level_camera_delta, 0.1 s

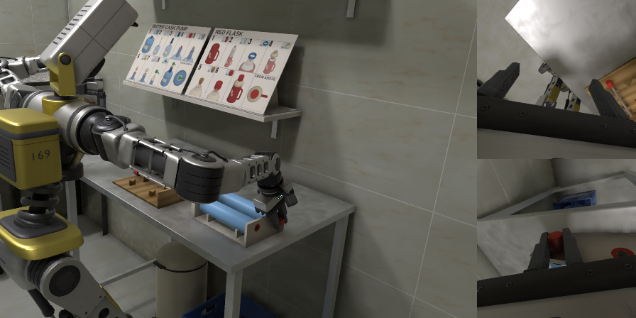R 150 525 1067, 28 91 29, -65 40 -65, 21. L -546 358 1555, 0 100 0, 99 0 -13, 110. Base. Camera 573, 2 31 95, 100 -6 0

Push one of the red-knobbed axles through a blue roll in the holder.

R500500501500500500521 L500500500 B500500500
